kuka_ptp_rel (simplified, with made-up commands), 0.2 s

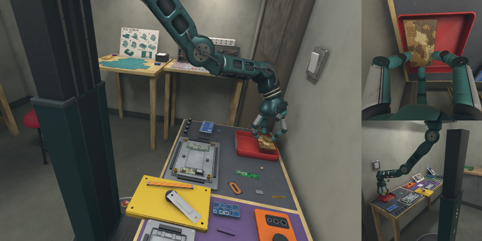R joints -25 35 47 -37 -62 -112, 577 163 901, 0 0 -100, -86 51 0, 40, tips 0 -34 152, 30 17 152, -15 9 147. Torso joints 829. Base. Camera 360 -562 1305, -15 87 -48, 98 20 6

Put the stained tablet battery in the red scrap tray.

PTP_REL {A1 -0.03, A2 0.02, A3 -0.33, A4 -0.12, A5 0.24, A6 0.25}
GRIP(24.4)
SET_thumb({thumb_x 0.0, thumb_y 1.7, thumb_z -1.4})
SET_index({index_x -2.0, index_y -1.0, index_z -1.0})
SET_middle({middle_x 0.8, middle_y -0.9, middle_z -1.0})
